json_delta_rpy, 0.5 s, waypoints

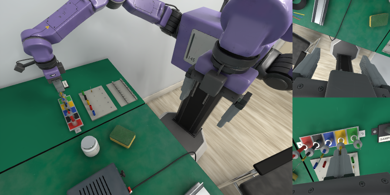R 618 -386 126, 0 0 -100, -17 -98 0, 4. L 431 137 340, 0 0 -100, 0 -100 0, 94. Base. Camera 692 182 600, -51 -44 -74, -71 70 7

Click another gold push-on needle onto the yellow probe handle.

{"right": {"position": {"x": -0.7, "y": 0.1, "z": 6.8}, "rotation": {"roll": -0.3, "pitch": 0.1, "yaw": 0.2}, "grip": 0.00}, "left": {"position": {"x": -0.2, "y": 0.1, "z": 0.3}}, "base": {"forward": 0.1, "left": 0.0, "turn_left": 0.0}}
